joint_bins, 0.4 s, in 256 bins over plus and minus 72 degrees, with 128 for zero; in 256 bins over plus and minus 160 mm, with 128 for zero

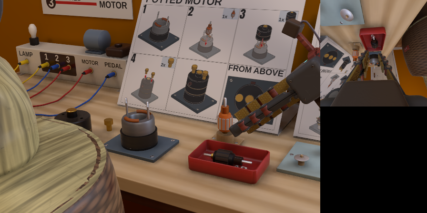R joints 44 27 36 86 34 72 22, 437 -188 96, -1 75 -66, -100 -1 1, 32. Torso joints 265. Camera -253 -459 411, 78 51 -36, 53 -85 -5

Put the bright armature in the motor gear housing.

112 106 126 142 118 104 150 77 128
